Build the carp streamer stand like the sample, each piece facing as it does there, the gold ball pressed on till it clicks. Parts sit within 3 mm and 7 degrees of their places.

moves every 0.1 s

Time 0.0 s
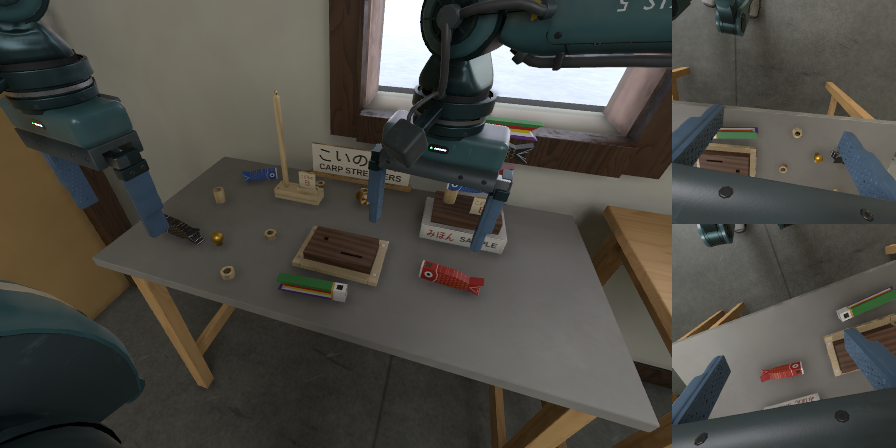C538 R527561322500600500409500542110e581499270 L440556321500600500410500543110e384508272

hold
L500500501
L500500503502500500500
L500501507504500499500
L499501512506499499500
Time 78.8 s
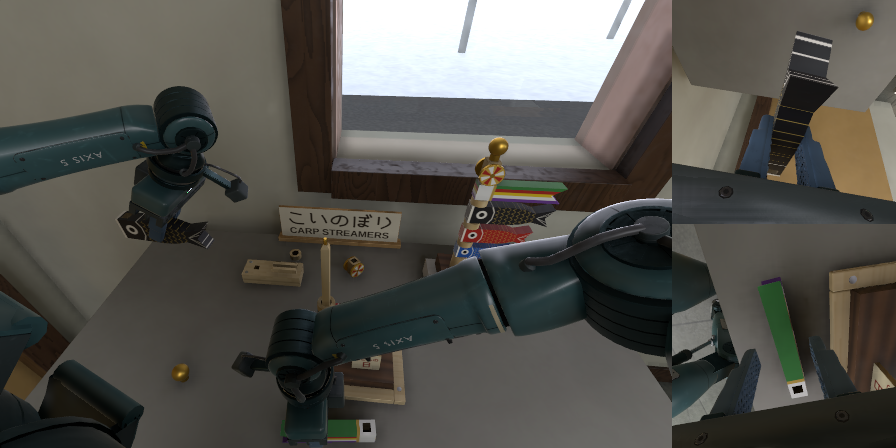C538 R494634295505600500500500600048e556541287 L431583347451587510481500402021e391540305

L509486508e509479508
L512482510e511476510
L522470514501499500500e520468516
L533460516500498500500e531459521
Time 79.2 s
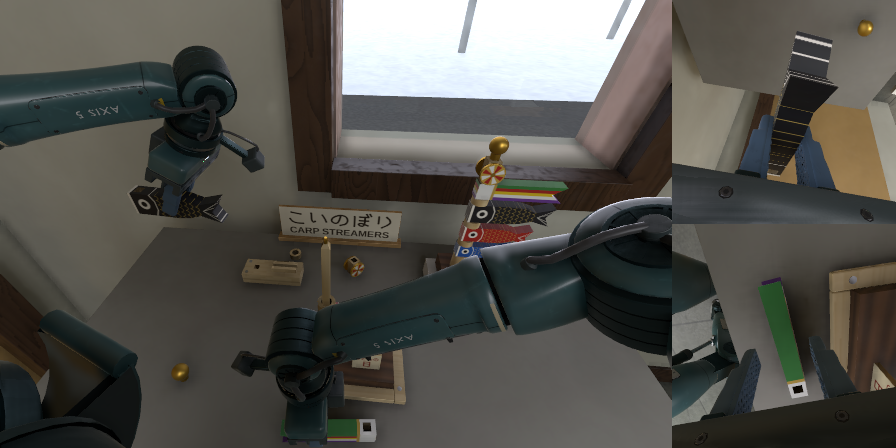C538 R494633295505600500500500600048e556540287 L439571352451586509482500402021e398528311

L543459510500498500500e538455520
L550465500500498499500e542454515
L553477486500498499500e542461511
L553489474500498500500e541467508
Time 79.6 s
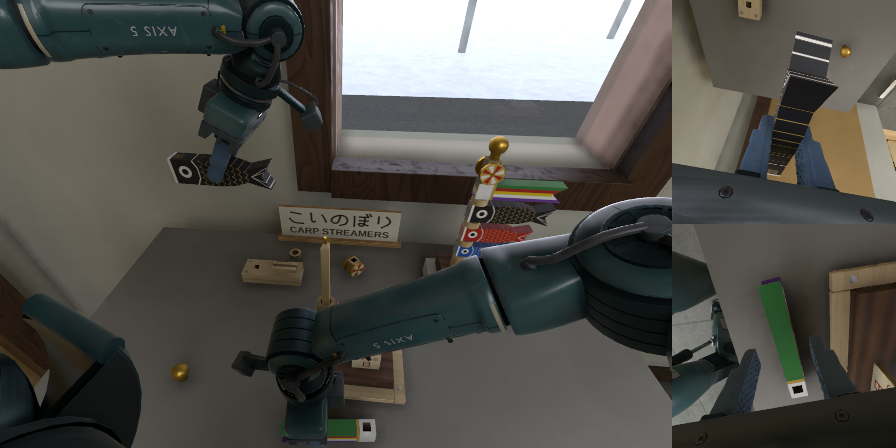C538 R494633295505600500500500600048e556540287 L460558350450587507486500401021e415509318

L551500465500498500500e539475507
L548506460500498499500e538483507
L546510458499498499500e539489507
L546510458499498499500e543491506
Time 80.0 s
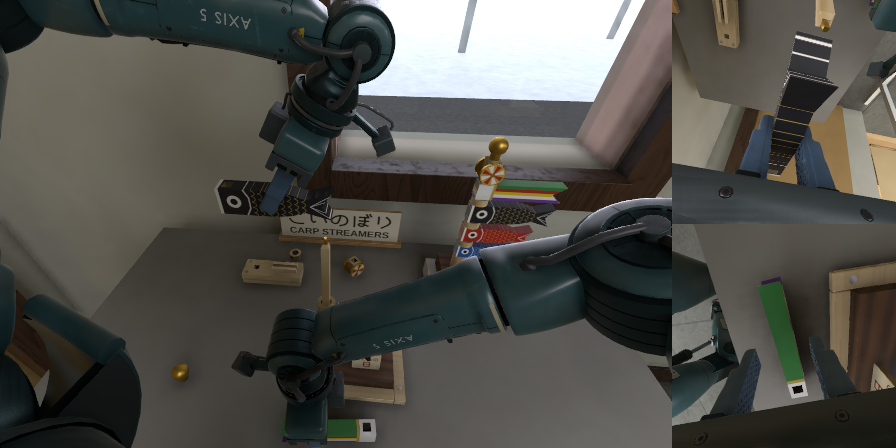C538 R494634295505600500500500600048e556540287 L482561333450586506489501401021e433500321

L544510459499498500500e545492504
L540509463
L529507473500499499500
L517505483
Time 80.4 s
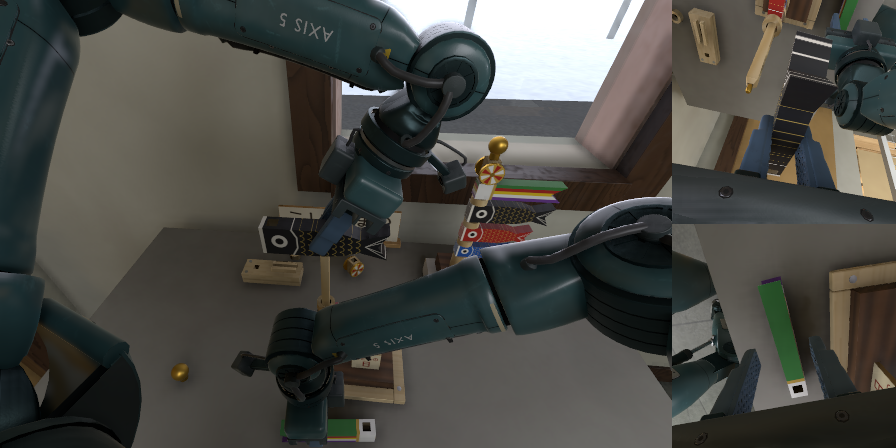C538 R494633295505600500500500600048e556540287 L496564319450586505491501400021e450497322

L508503493
hold
L500500500499500500500
hold
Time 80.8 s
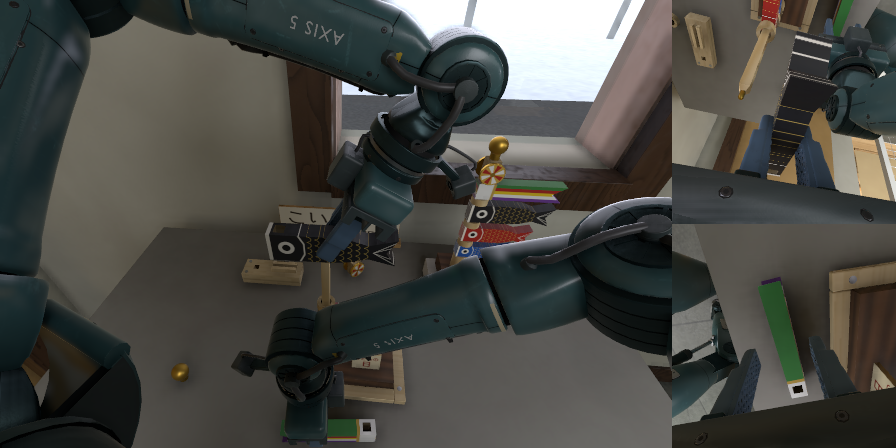C538 R494633295505600500500500600048e556540287 L498564318450587505491500400021e453497322

L501500501
L506500505
L511501510
L518502515
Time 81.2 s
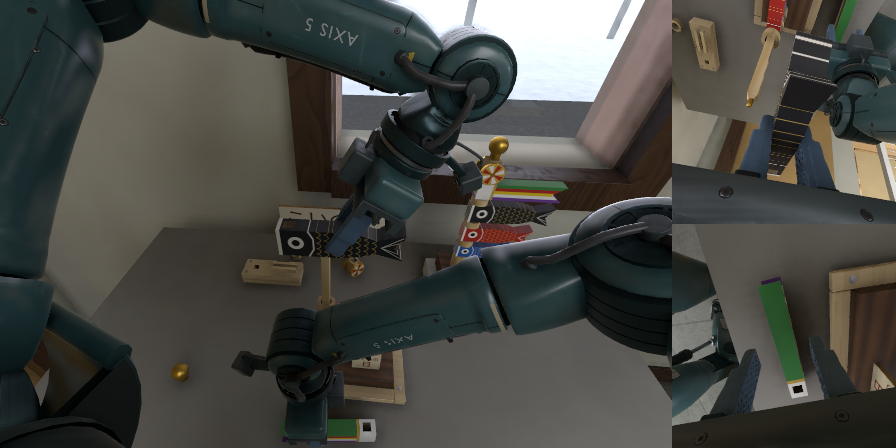C538 R494633295505600500500500600048e556540287 L501565321450586504491500400021e455498323

L522502519
L522504519499500501500
L519507516
L511512510
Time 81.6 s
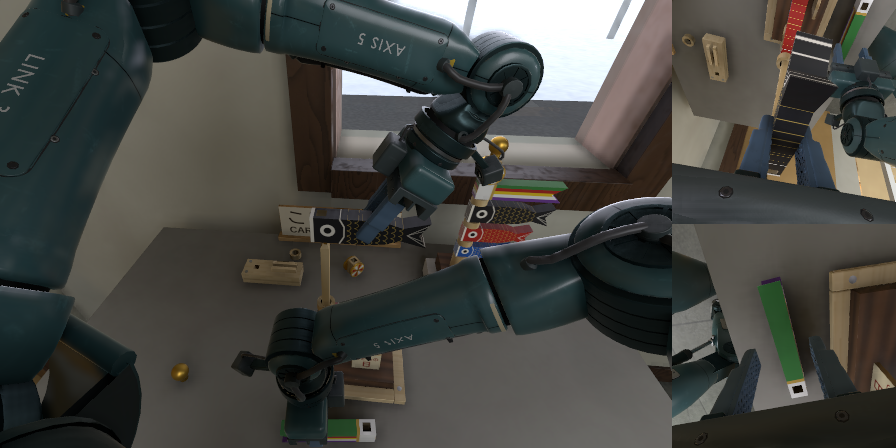C539 R494633295505600500500500600048e556540287 L510567329449586503491498400021e464502324

L503516504
L500517501
L500520500
L500528499
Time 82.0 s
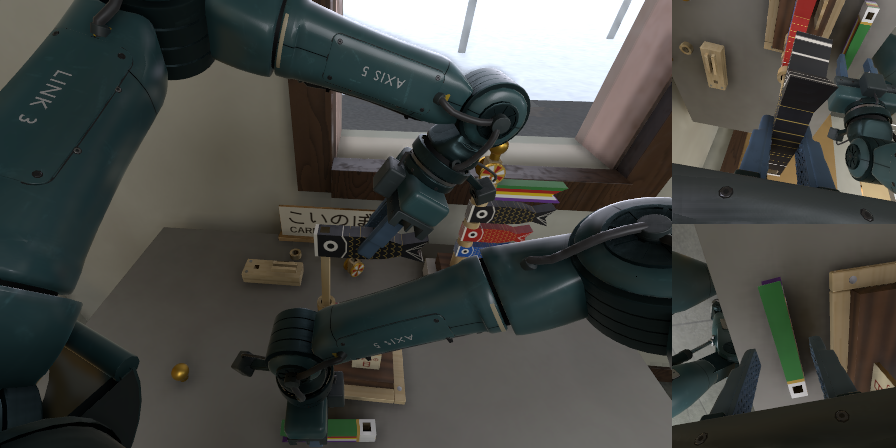C538 R494633295505600500500500600048e556540287 L510576329449586504491499400021e466506326

L499537499
L499543500
L500545500
L500539499
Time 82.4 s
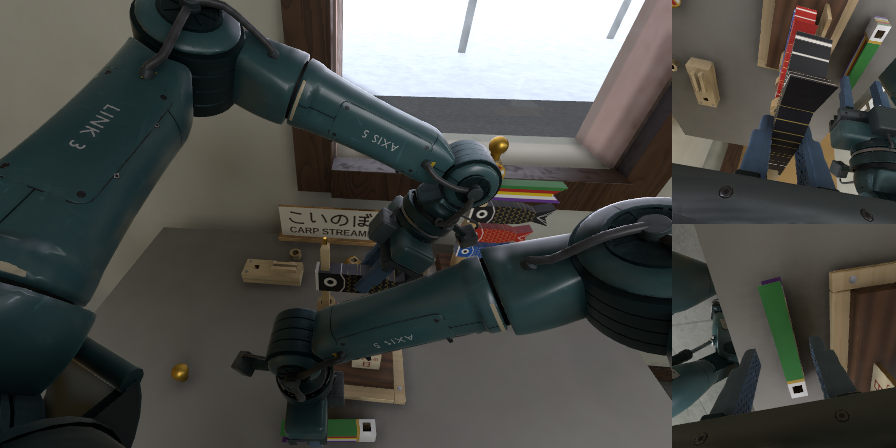C538 R494633295505600500500500600048e556540287 L510595329449586503491499400021e469515329

L500530499
L499521500
L500513500
L500506500
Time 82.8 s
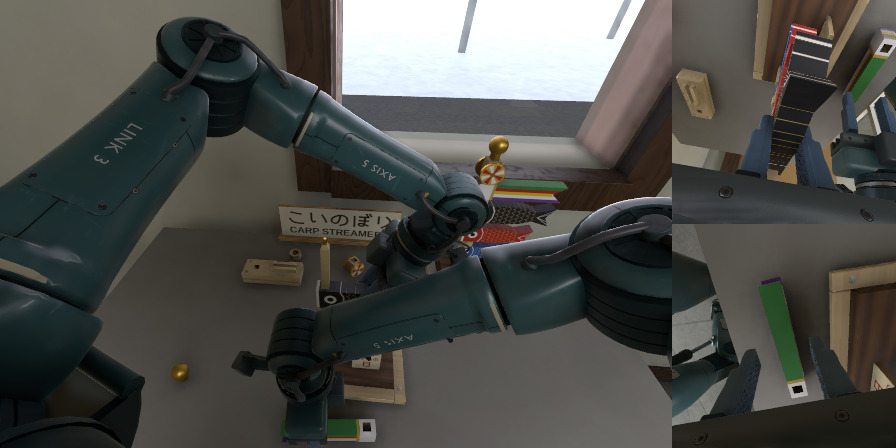C538 R494633295505600500500500600048e556540287 L510603329449586504491499400021e471521330

hold
hold
L500500500500500500516
hold
hold
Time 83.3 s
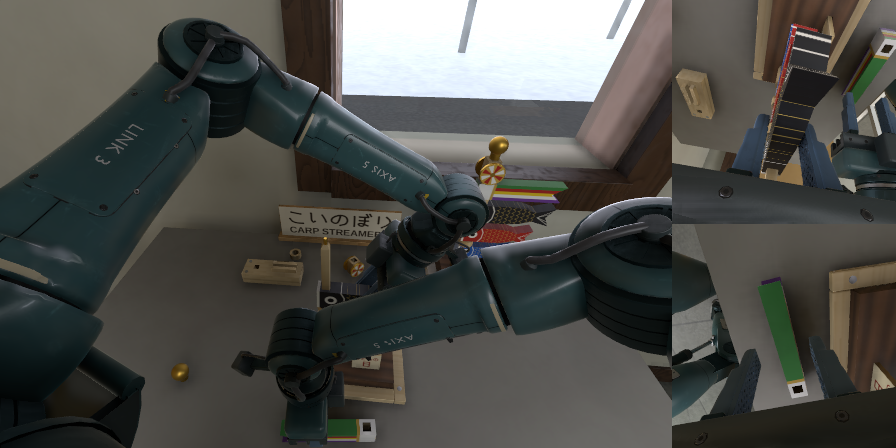C538 R494633295505600500500500600048e556540287 L510603329449586504491499400034e471521330

hold
L501499500
L504492500
L508483500
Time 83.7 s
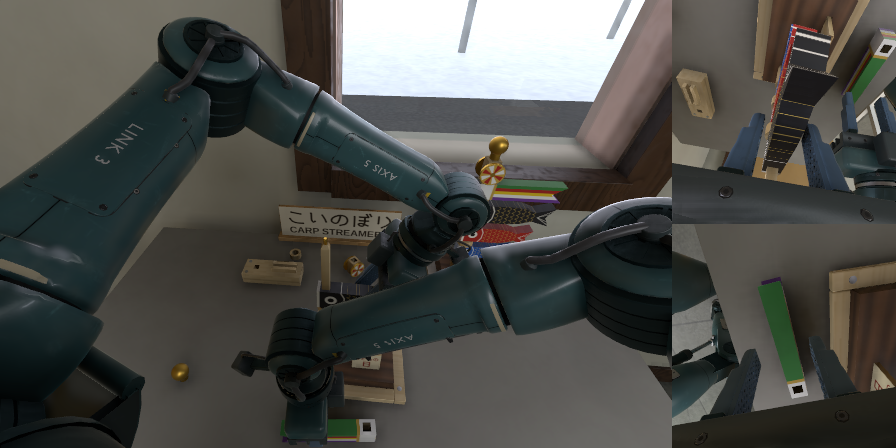C539 R494633295505600500500500600048e556540287 L511602329449586504491499400037e471520330

L511471503500499498500
L509462510500498496519
L494461522499496491500
L479463533499494487500
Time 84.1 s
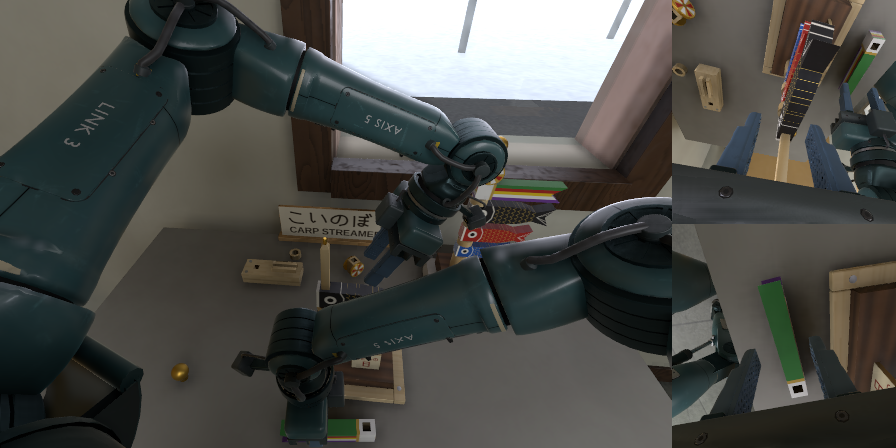C538 R494633295505600500500500600048e556540287 L512587334455589502494499400049e465514329

L473464538500494486500
L473466539500494486500e449490496
L472472541501492484500e450495494
L470483544501491483500
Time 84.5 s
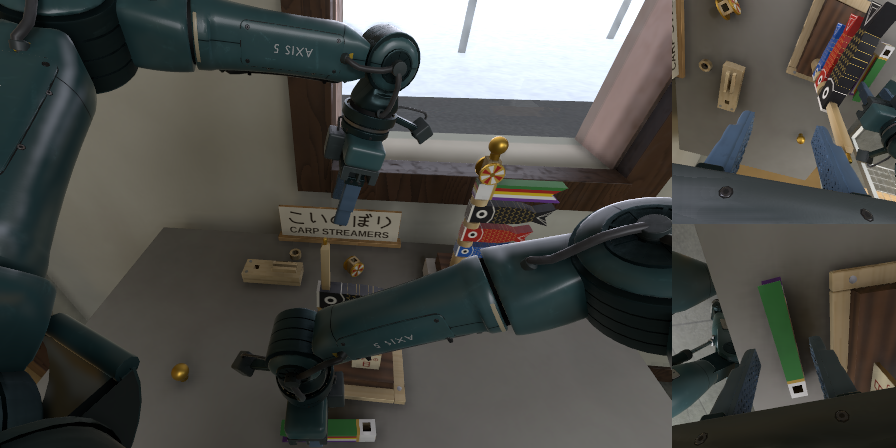C538 R494633295505600500500500600048e556540287 L500573351478597498505499400056e442510328

L469502545502491481500
L472520544503491481500
L476537538503491483500
R500500500 L481546531504492484500
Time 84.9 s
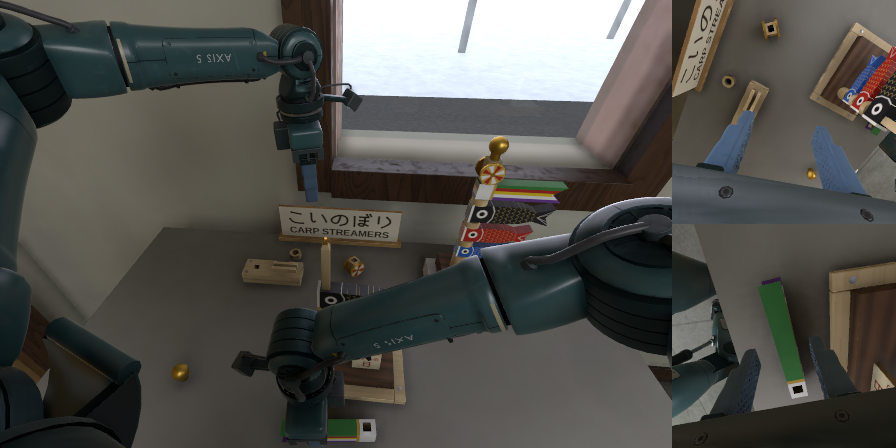C538 R494633295505600500500500600048e556540287 L488580369506600500518499402056e423520326

L484551527504493485500
L484553526504493486500e482525496
L485553525504493487500e486524496
L485552525505493487500
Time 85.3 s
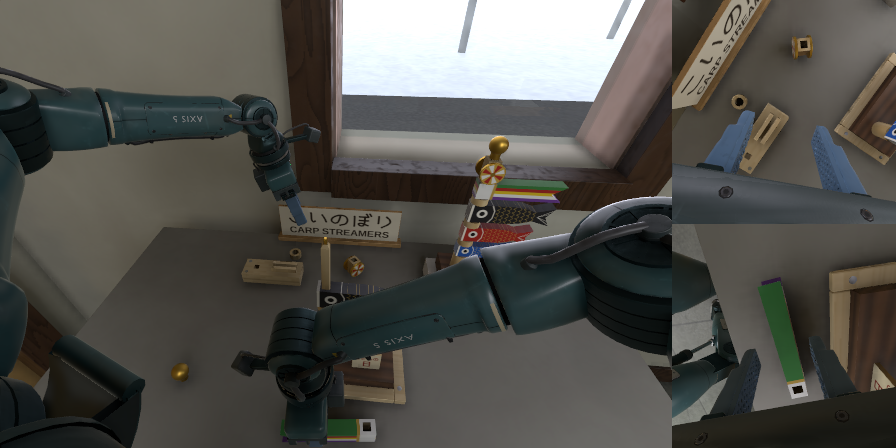C538 R494633295505600500500500600048e556540287 L481603381527596507529499404056e415532325

L484552526505493487500
L485552526505493487500
L486550524506494487500
L487544522506495489500
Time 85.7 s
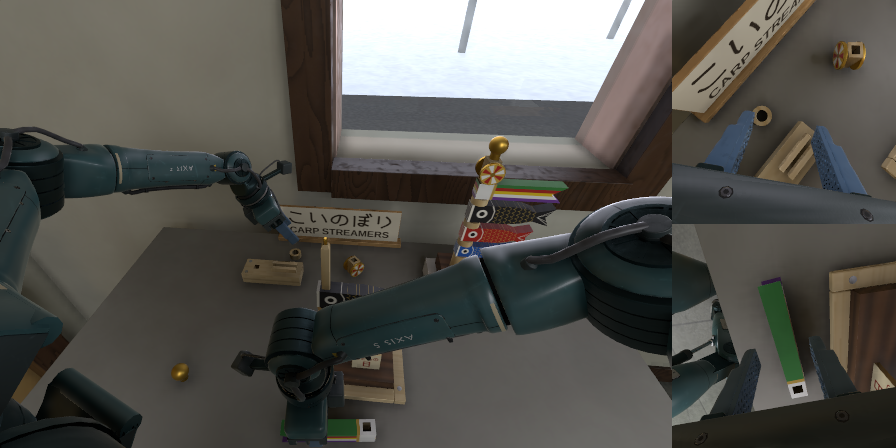C538 R494633295505600500500500600048e556540287 L474626392544588518538500408056e413546324

L490532516504496492500
L495520509502497495500
L499509504
hold
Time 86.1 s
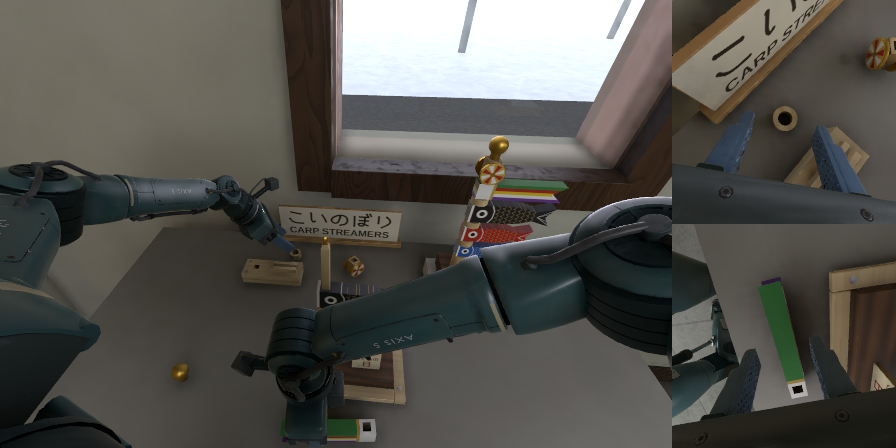C538 R494633295505600500500500600048e556540287 L471635396550583523542500409056e414554324

L501500500
hold
L501502500
L504507500
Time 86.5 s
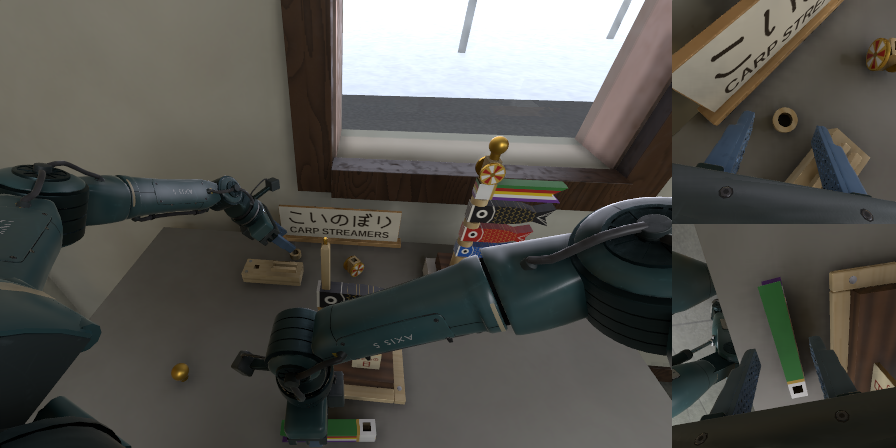C538 R494633295505600500500500600048e556540287 L471636397550583523542500409056e415554324

L506513500500500499500
L508519501
L509523502
L508520502
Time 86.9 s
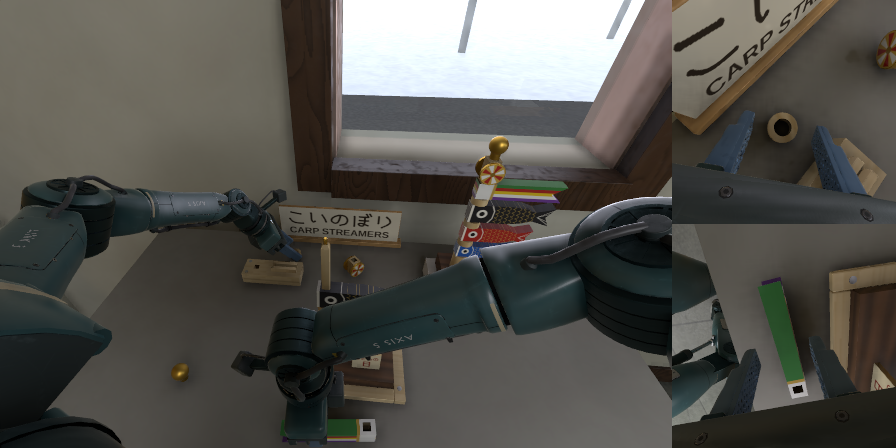C538 R494633295505600500500500600048e556540287 L475645397551583523542499409056e420560325

L505514502
L502507501
hold
hold
L501500500501500500460
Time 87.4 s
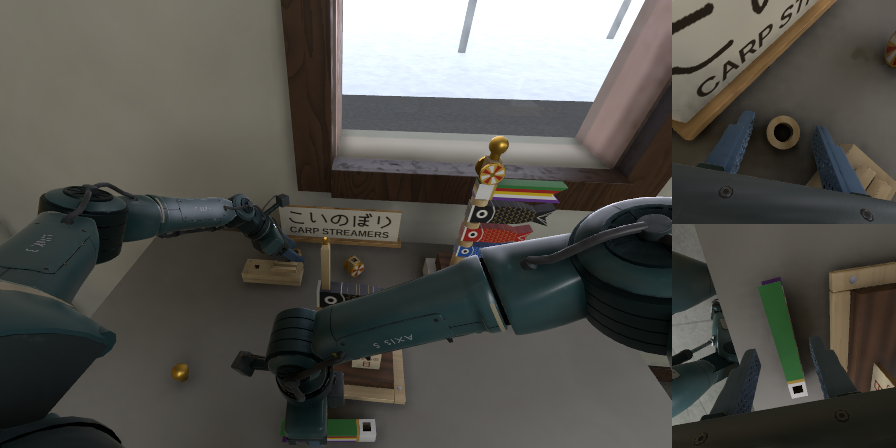C538 R494633295505600500500500600048e556540287 L476647397551583523542499409056e422563326

L501500500501500500460
L500500500500500500460
L499500500500500500460
L500500500500500500465
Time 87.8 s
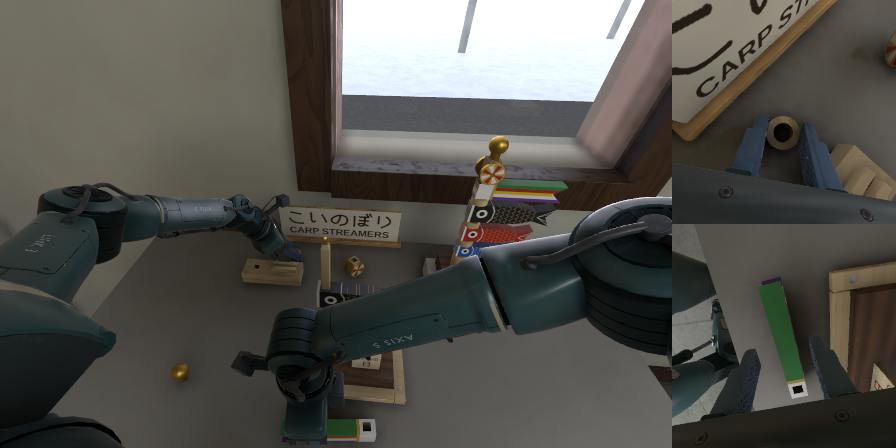C538 R494633295505600500500500600048e556540287 L476647397551583524542500409027e422562325

hold
hold
hold
L500491500
L501481499
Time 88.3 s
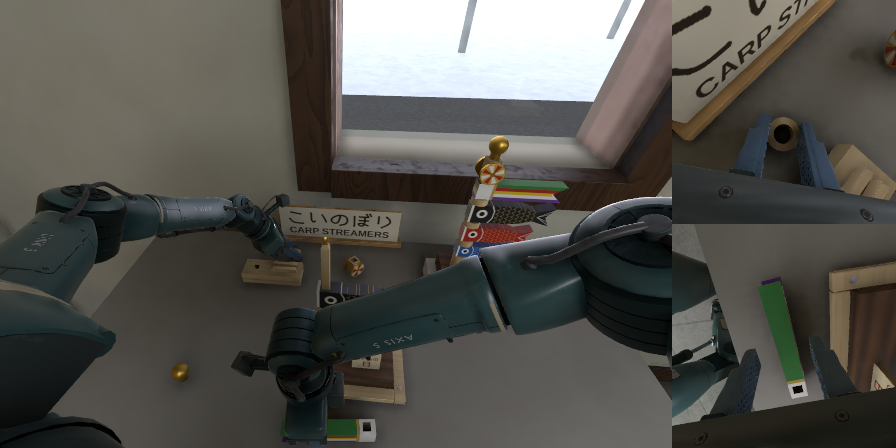C539 R494633295505600500500500600048e556540287 L476646397551583524542500409027e421561325

L501469496500501500500
L502460491500502500500e482471498
L504454481500505500500
L506451471499508500500
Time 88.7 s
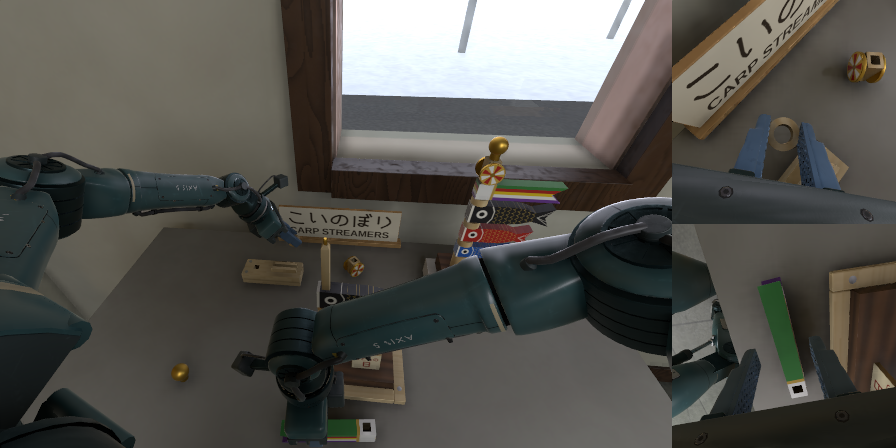C538 R494633295505600500500500600048e556540287 L477630393552583522539501408027e413550324

L507451464499510500500
L508451461499511500500
L509451460499512500500
L509451460500512500500
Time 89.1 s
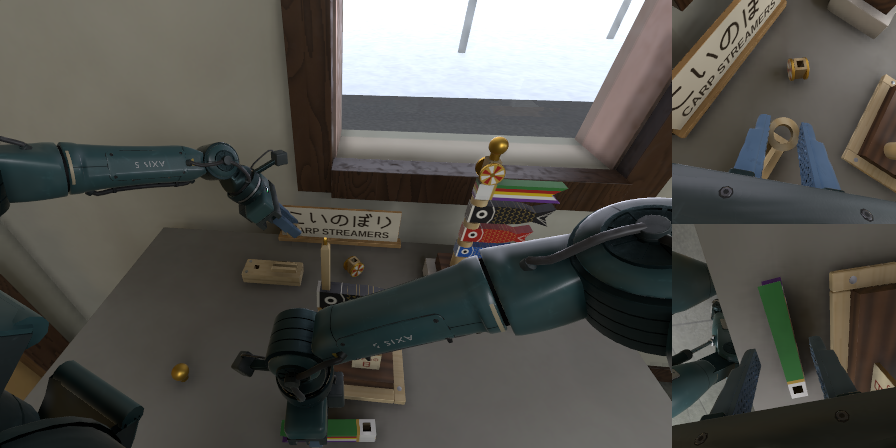C538 R494634295505600500500500600048e556540287 L480608377554583514524500403027e402541316

L508451460500511500500
L508451460499511500500
L508451459499512500500
L508451460499512500500
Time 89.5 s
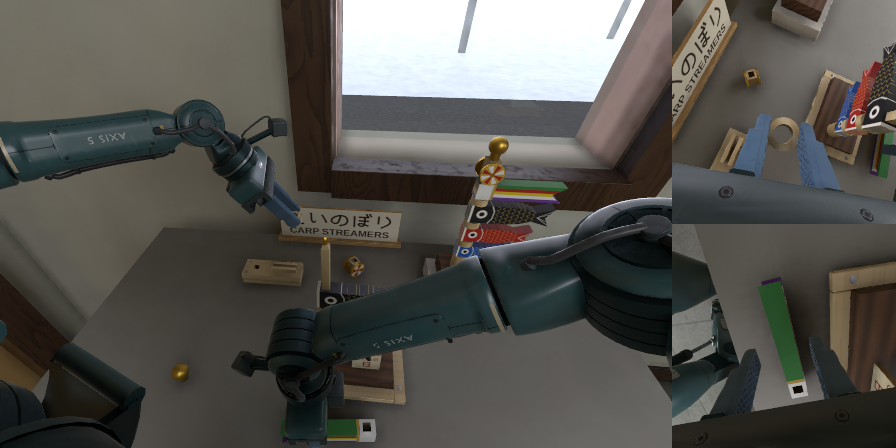C538 R494633295505600500500500600048e556540287 L484586359556583505508501400027e395537309

L508453461499511500500e495491493
L508457464499510500500e496491495
L505468474499508500500e499493498
L503480484499505500500
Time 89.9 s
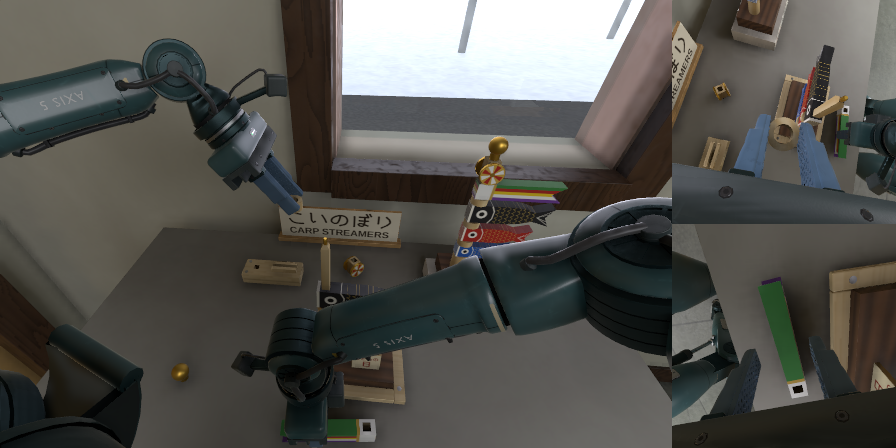C538 R494633295505600500500500600048e556540287 L487568345555583497494500400027e393534307

L502491492500503500500
L501497498
hold
hold
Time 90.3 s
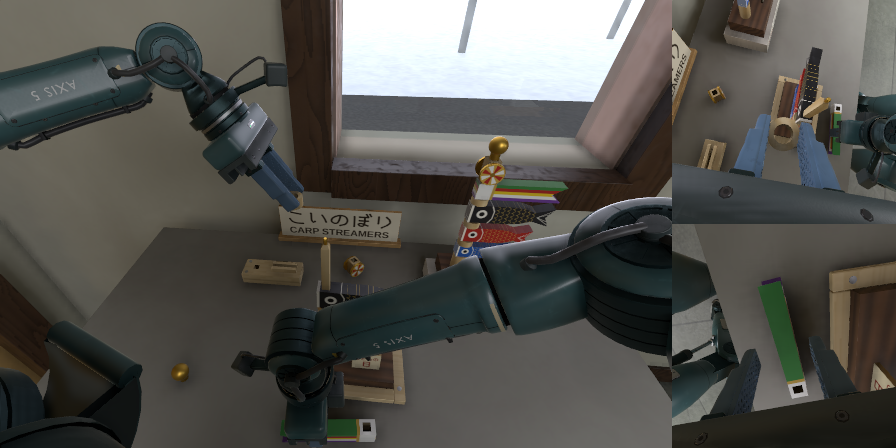C538 R494633295505600500500500600048e556540287 L487566342555583495491500400027e393533307

L501500499
L505501495
L510501489
L516502482499501500500
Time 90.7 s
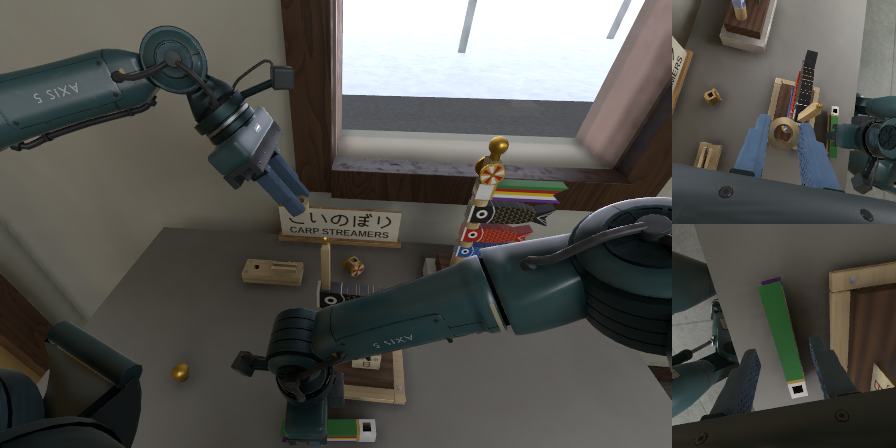C538 R494633295505600500500500600048e556540287 L490566339555583495491500400027e394533307

L520503478
L521505477499501500500
L518507480
L511512488
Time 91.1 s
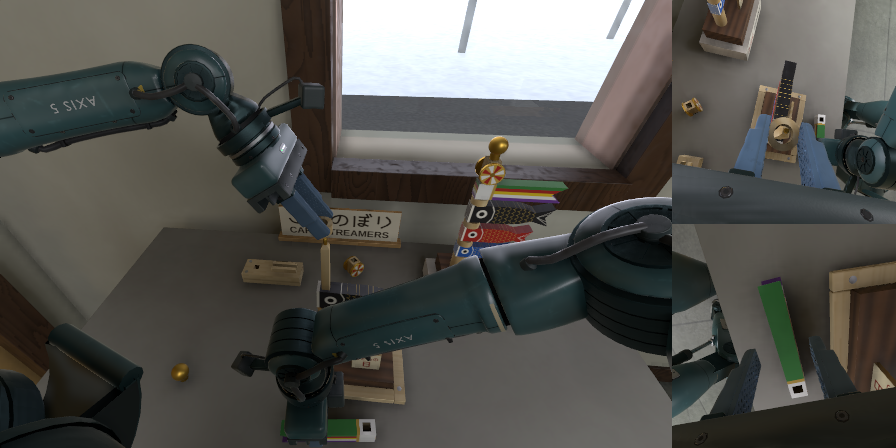C538 R494633295505600500500500600048e556540287 L499569330555583494490499401027e397532310

L504516495
L501518498
R500501500 L499519500
R501507500500499499500 L499528501
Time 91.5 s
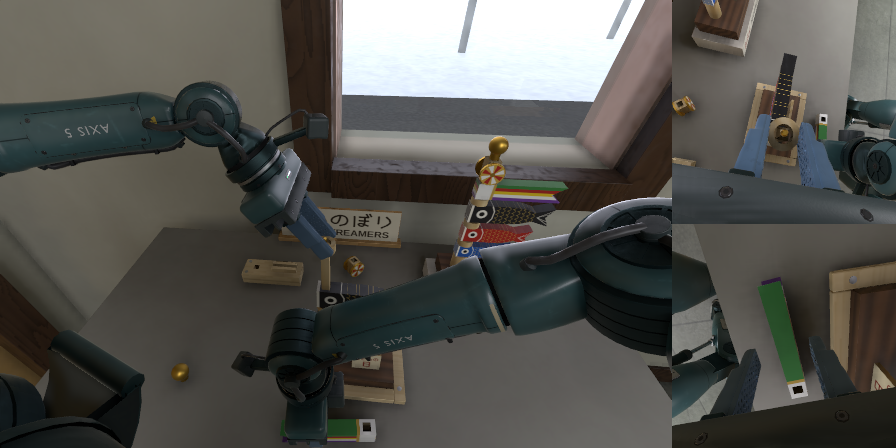C538 R494634295505600500499500600048e556540287 L499577329555583493490499401027e397534311

R501514500 L499536501
R502520500 L499536500
R504524501500499500500 L499531500
R504521500 L499523500500500501500
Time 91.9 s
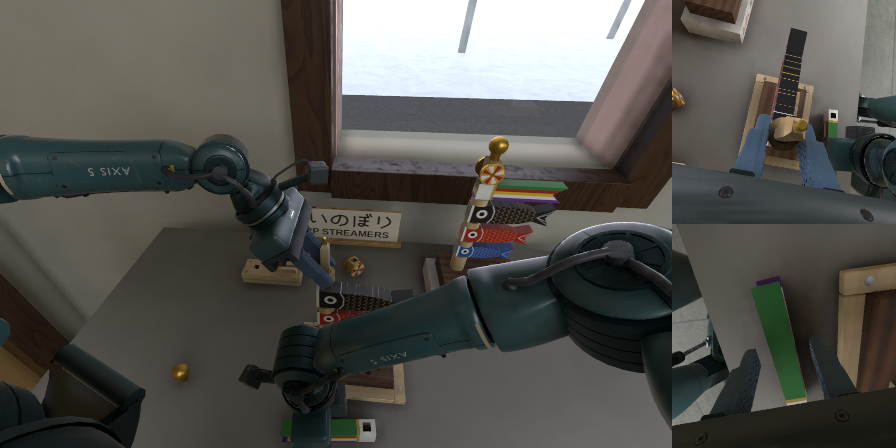C538 R495643295506600500498500600048e554546286 L499592329555583493490499401027e397537311

R503515500 L499515500
R502508500 L500507500
hold
R500500500 L500500500
hold
R500500500500500500460 L500500500500500500518
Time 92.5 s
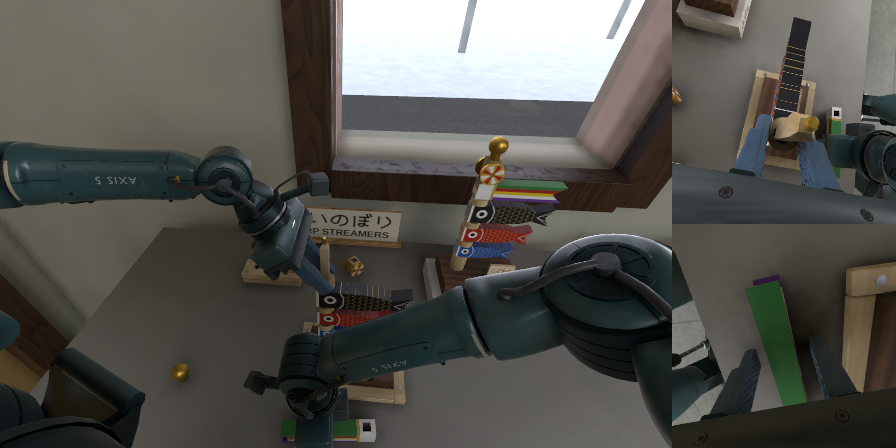C538 R496646295506600500498500600048e554548286 L499595329555583493490499401027e397538311

R500500500500500500460
R500500500500500500460
R500500500500500500463
hold
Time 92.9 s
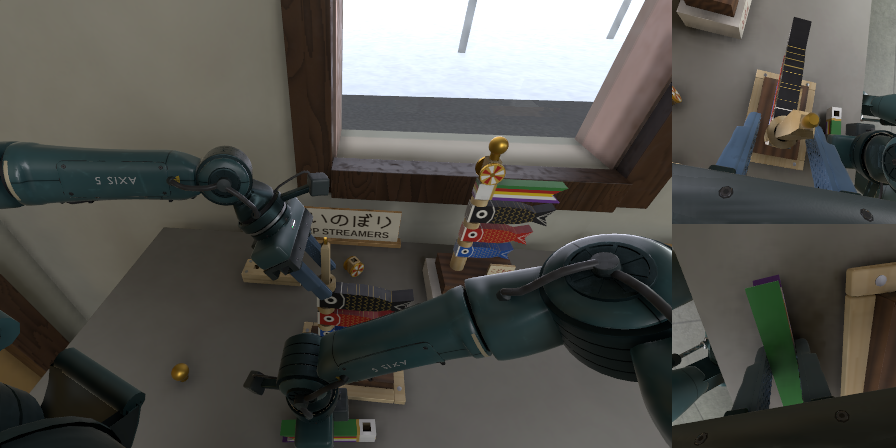C538 R496646295506600500498500600022e554548286 L499595329555583493490499401045e397538311

hold
R500499500e502502500 L499499500
R500492500e507503500 L496494501
R500483499500501500500e515504499 L491487502
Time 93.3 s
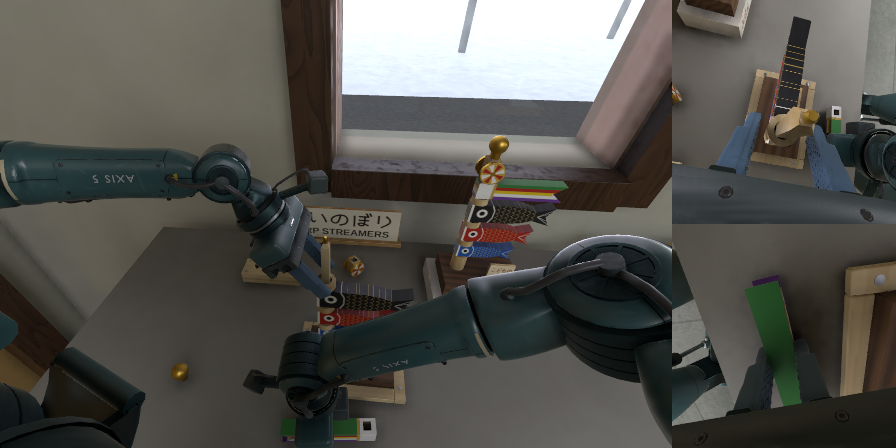C539 R496644295506600500498500600021e556549286 L498593329555583493490499401045e396538311

R503471500500504500500e520503499 L482480506500498500500
R507461501500508500500e527502498 L473479511500496502500
R514455502500517500500e529492498 L465494524500492505500
R522451503500527500500 L462511536500488507500
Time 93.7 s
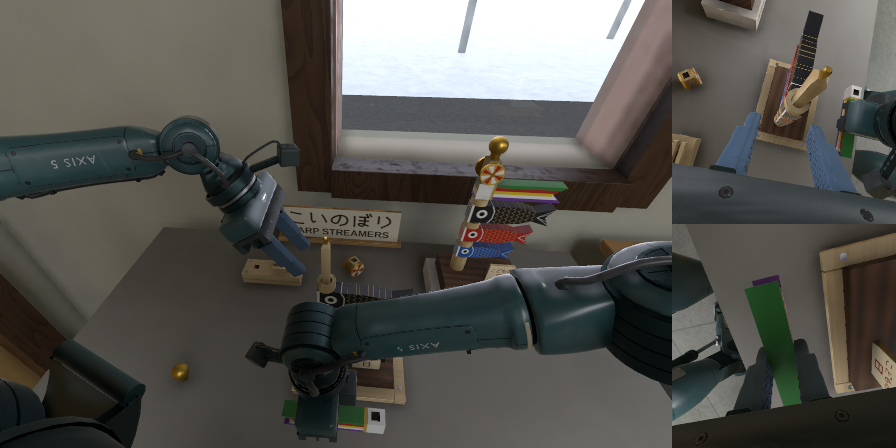C538 R499628296505600500512500599021e567548286 L487587335552585497497499400045e390538304

R527450503500533500500 L465523543500486508500
R529451503499536500500 L472527546500484509500
R530452503499538499500 L487529548499483510500
R531452504500538499500 L503530549498484509500
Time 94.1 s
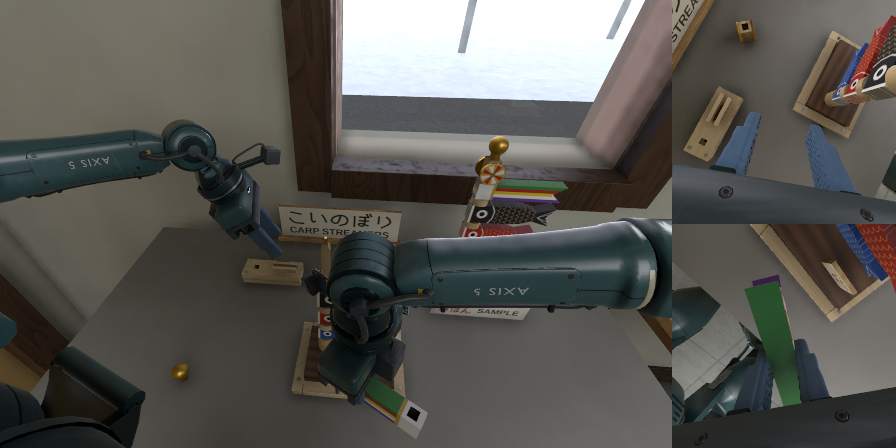C538 R512606297504600497562500579021e582536282 L475598355540591507520499402045e393539307

R531452504500537500500 L517530547498485509500e539495539
R530452503500537500500 L525529545498485508500e547496540
R530453503500538500500 L528529544498485508500e552500537
R530453504500538500500 L528529543498485507500e556507533
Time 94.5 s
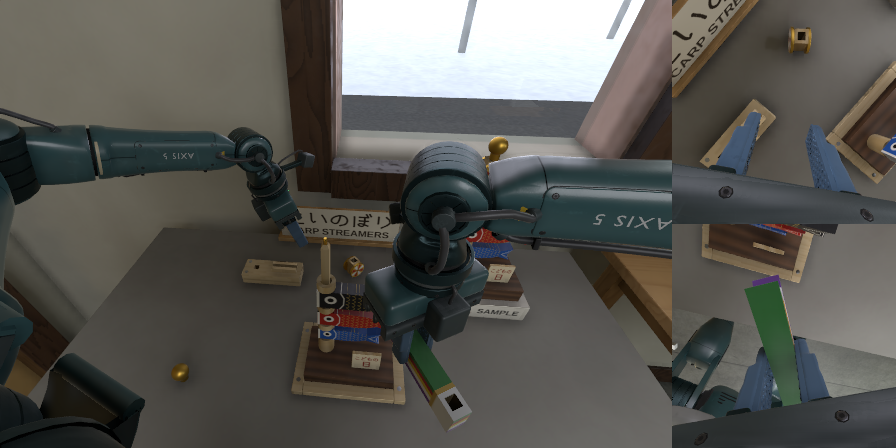C538 R525585299501600495595500532021e595524275 L483612375526596511542499409045e412539324

R528454506499537499500 L527527540497486507500e558509528
R524456507499537499500 L524525536497488506500
R518462512500538500500 L518518527498491504500
R512470517500538500500 L512511516499494502500
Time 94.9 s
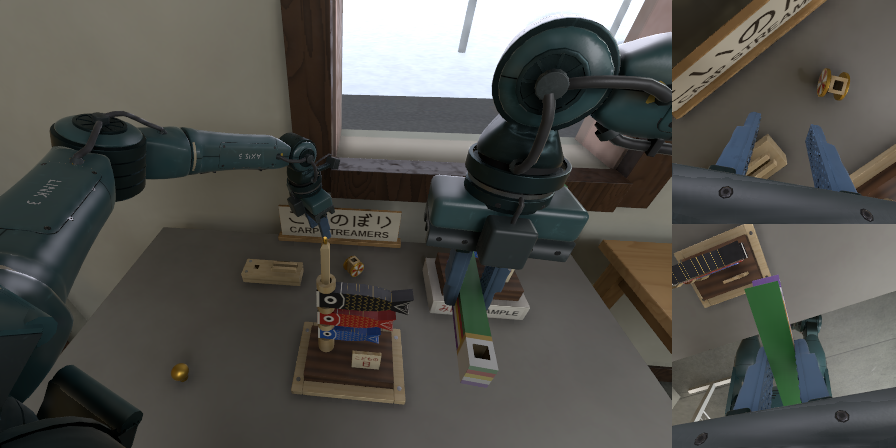C539 R536566303498600495597500475021e601514266 L492622390515598510557499418045e435543333

R503478522500537500500 L507505507
R495485527500537499500
R488492534501538499500 L501500501501500500500
R481499539501538500500
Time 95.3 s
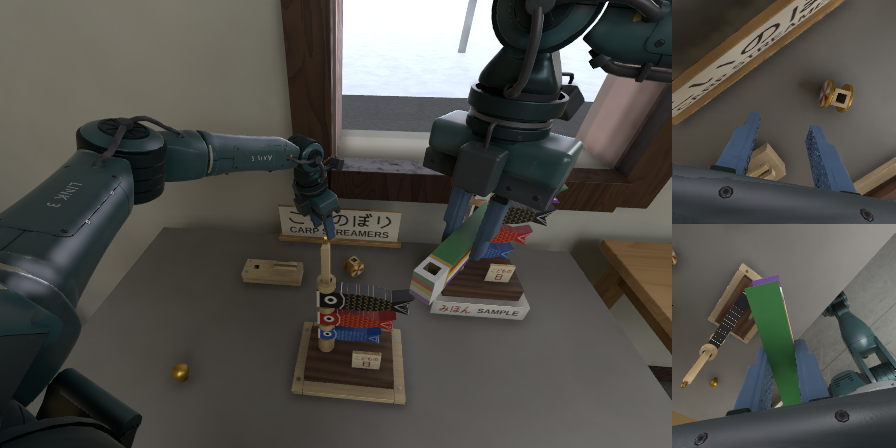C538 R535559315496600496567499426021e595509269 L494623392515598510559500420045e438545334

R474505543501537500500
R470509545501537500500
R469511545501536500500
R472511541501532500500
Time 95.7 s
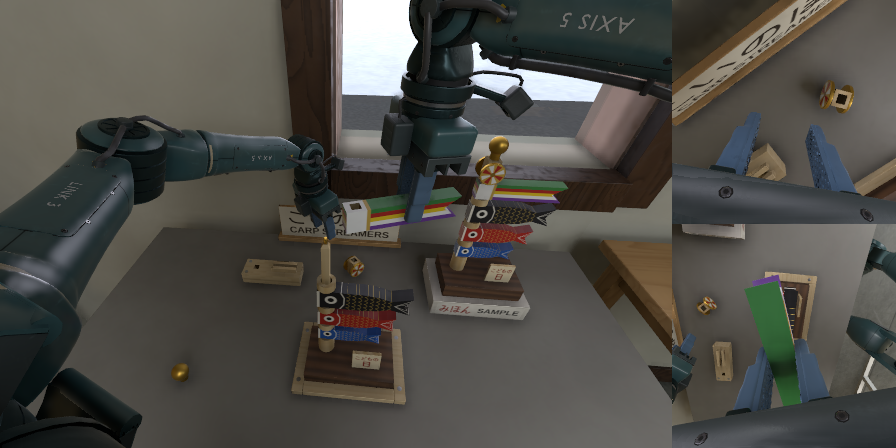C538 R522562334495600498517499401021e575510278 L494623392515598510559500420045e439545334

R479509530501524500500
R487506519501515500500
R494502509501507500500
hold
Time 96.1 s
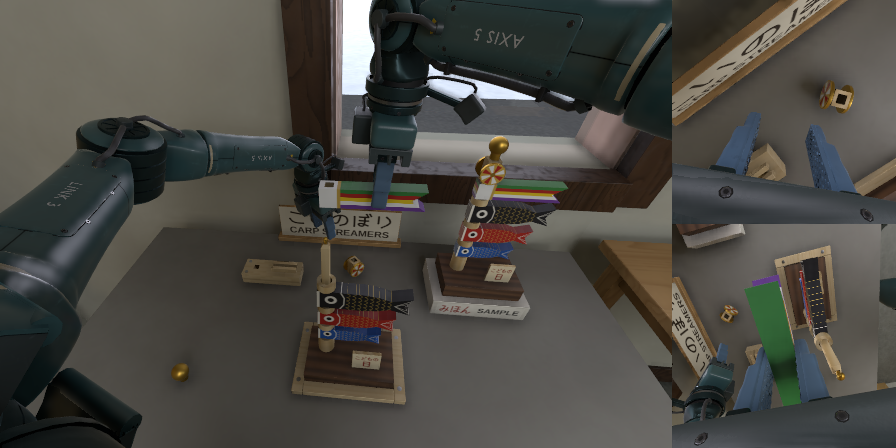C538 R516564343495600500491500400021e563514282 L494623392515598510559500420045e439545334

R500500500
hold
R500501499
R500501492
R500502484499500500500
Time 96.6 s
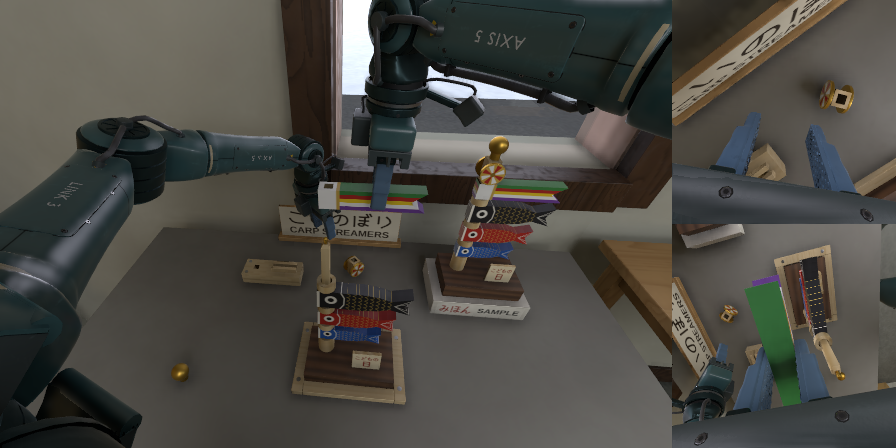C539 R516565341495600501491500400021e564513281 L494623392515598510559500420045e439545334

R499503476499499501500
R498505471
R499509475499500501500
R499514484499500501500
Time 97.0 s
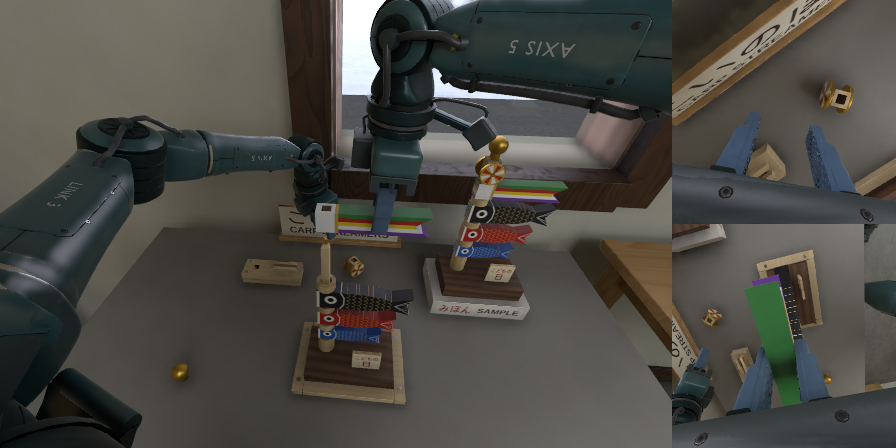C538 R515567331494600500492499400021e573511279 L494623392515598510559500419045e438545334

R499517493
R500519499
R500523500
R500528500
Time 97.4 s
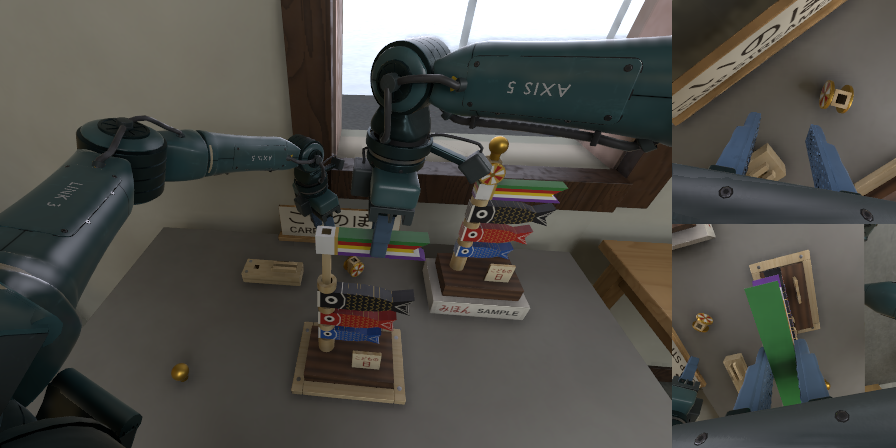C538 R515576329493600499492499400021e575514279 L494623392515598510559500420045e439545334

R500531500
R500530500
R500524500
R500516500
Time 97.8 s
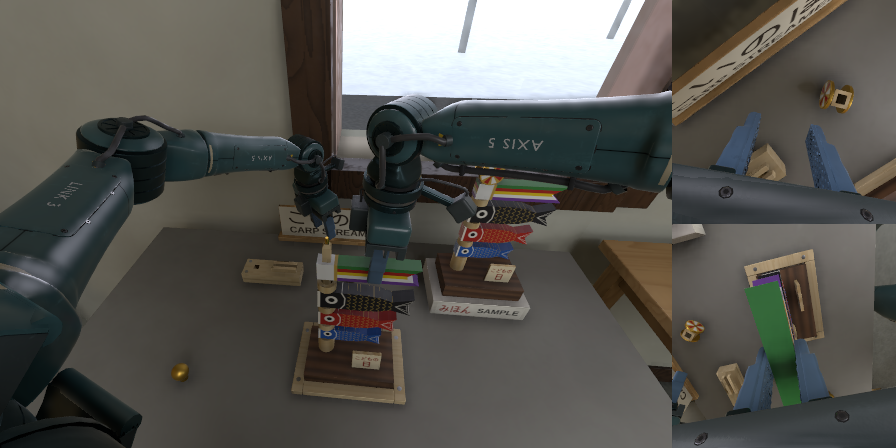C538 R515588329493600499492499400021e576520281 L494623392515598510559500420045e439545334

R500508500
hold
hold
hold
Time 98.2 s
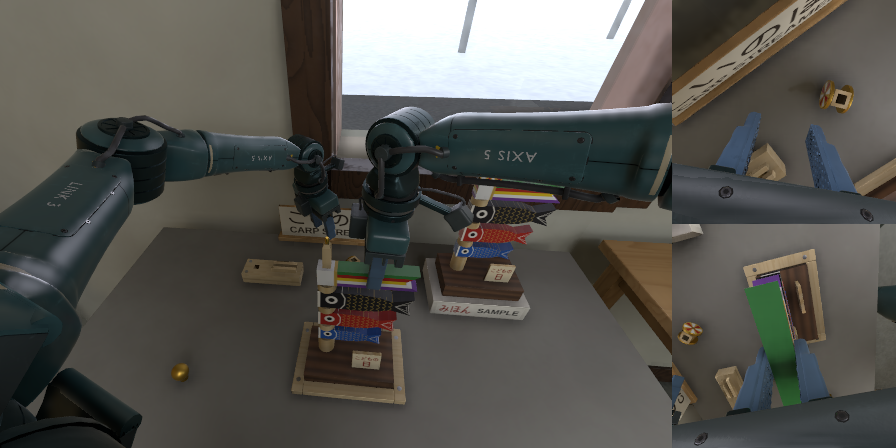C538 R515591329493600499492499400021e576521282 L494623392515598510559500420045e439545334

R500500500500500500516
hold
hold
hold
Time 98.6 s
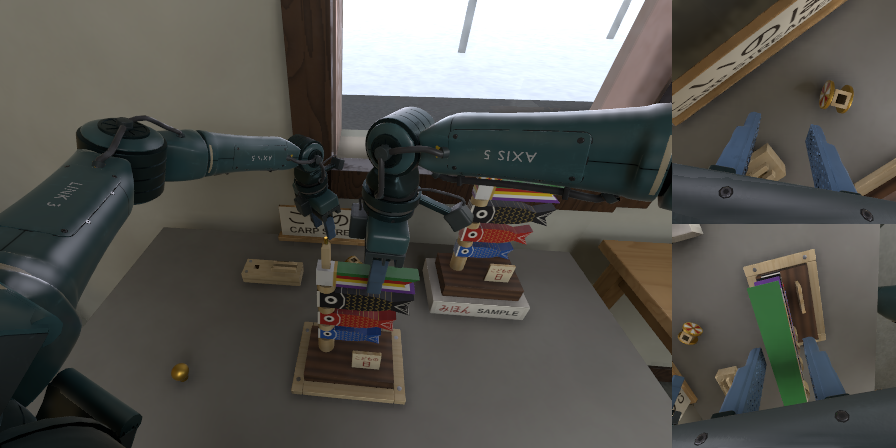C538 R515591329493600499492499400037e575521282 L494623392515598510559500420045e439545334

R501495500 L502501499500500500513
R501487500 L506503497
R505476497 L514508493
R512466492 L524513489
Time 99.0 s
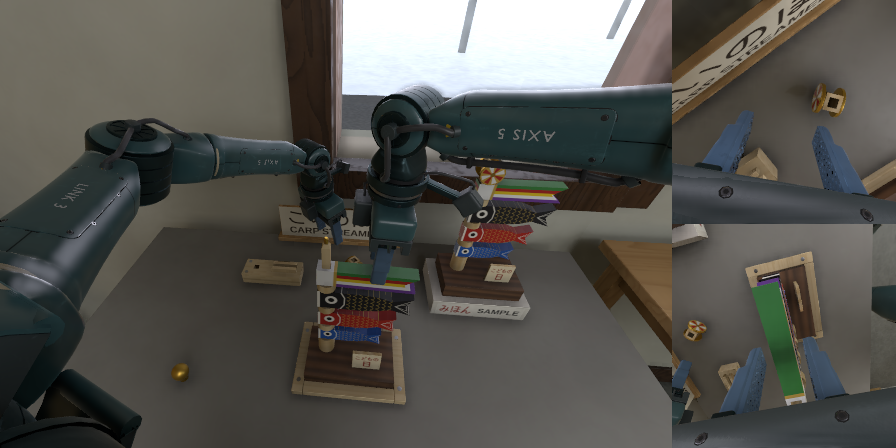C539 R517583328493600499492499400037e577518280 L499625390515598510559500420058e440545334

R523468483 L530516486500500501500
R536478470 L531517485
R545487462 L526514487
R548490460 L517509492
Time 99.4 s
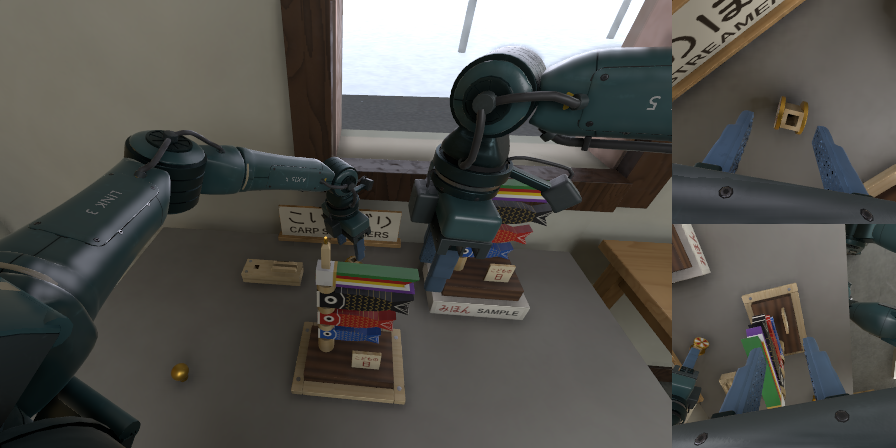C538 R533574315493600500492499400037e593510270 L511632385514599510559500419058e449549335

R548491460 L509505496
R547491460 L504502498
R546491461
R545491462
